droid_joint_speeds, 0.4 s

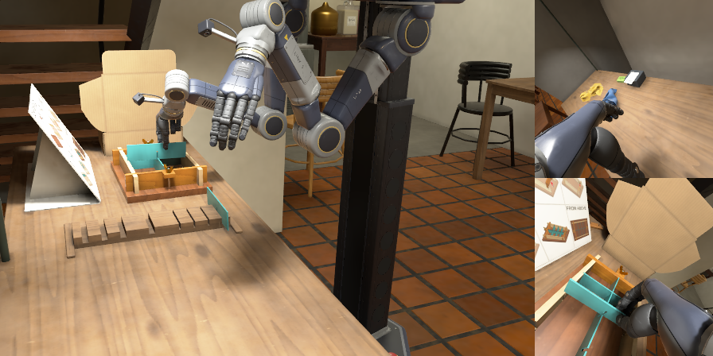R joints 8 12 6 98 -44 -106 77, 373 -408 870, -1 -6 -100, -27 -96 6, 0, tips 15 40 124, 24 53 125, 7 53 125, -9 40 59, -20 37 55. L joints -13 46 6 98 -28 -110 35, 553 197 1071, 9 -13 -99, -74 -67 2, 96, tips 15 12 123, 21 -106 124, 4 -106 125, -13 -107 122, -28 -104 102. Torso joints 624. Base. Camera 1083 1003 1328, -58 -74 -34, -79 61 3

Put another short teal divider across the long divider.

[-0.01, -0.01, -0.01, 0.01, 0.00, -0.01, 0.02, 1.00, 0.000, 0.000, 0.000, 0.000, 0.000, 0.000, 0.000, 0.000, 0.000, 0.000, 0.000, 0.000, 0.000, 0.000, 0.000, 0.00, 0.00, 0.00, 0.00, 0.00, 0.00, 0.00, 0.00, 0.000, 0.000, 0.000, 0.000, 0.000, 0.000, 0.000, 0.000, 0.000, 0.000, 0.000, 0.000, 0.000, 0.000, 0.000, 0.000, 0.000, 0.000, 0.000]
